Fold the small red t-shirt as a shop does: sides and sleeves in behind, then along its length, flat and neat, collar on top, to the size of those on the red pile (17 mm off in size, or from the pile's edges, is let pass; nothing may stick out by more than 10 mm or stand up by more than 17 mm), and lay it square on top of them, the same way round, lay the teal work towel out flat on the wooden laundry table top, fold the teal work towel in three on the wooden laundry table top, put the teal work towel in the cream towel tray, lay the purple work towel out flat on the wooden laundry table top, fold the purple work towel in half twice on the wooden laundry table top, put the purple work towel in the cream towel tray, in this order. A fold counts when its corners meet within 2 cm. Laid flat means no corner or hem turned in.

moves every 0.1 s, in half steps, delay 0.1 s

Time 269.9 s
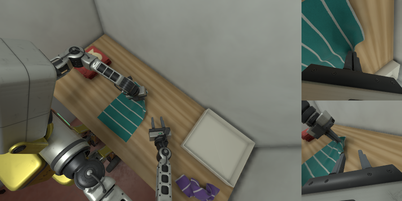C569 R520695296491542590600500510040e512639183 L500707329537593504592462508002e414650361

L489466499502500474500
L488470498501500476500
L488472498500500478500
L489474499501500480500
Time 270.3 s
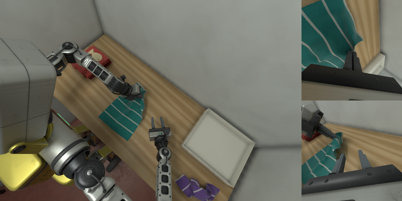C569 R520695296491542590600500510040e512639183 L497699328556583506583444508002e406650366

L491478500502500483500
L491482500503500486500
L493484501502500488500e486500506
L496490498e490496506
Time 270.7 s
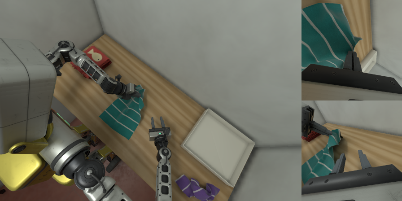C569 R520695296491542590600500510040e512639183 L495693328568573507573432507002e401651369

hold
hold
hold
hold
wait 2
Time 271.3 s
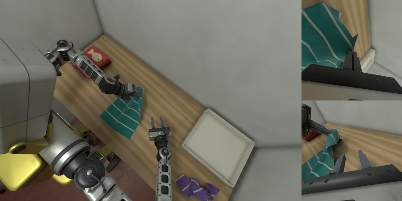C569 R520695296491542590600500510040e512639183 L494692328570571507571430507002e400651370

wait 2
R493504501506496501500 L504496502
R487504502514494503497 L508492502
R486504506520494504500 L511488501
R484506505523494503500 L513484500
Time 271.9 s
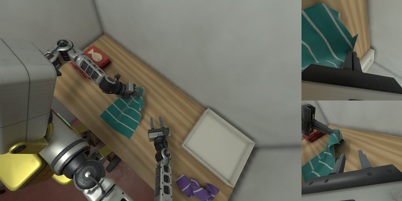C569 R518695296488536593599501512037e513640183 L495691328570571507571430507002e400650369

R481506506528494503497 L515482501
R481506506530496502500 L518482500
R484506505530498502497 L516484499
R484506505526500502500 L515484501
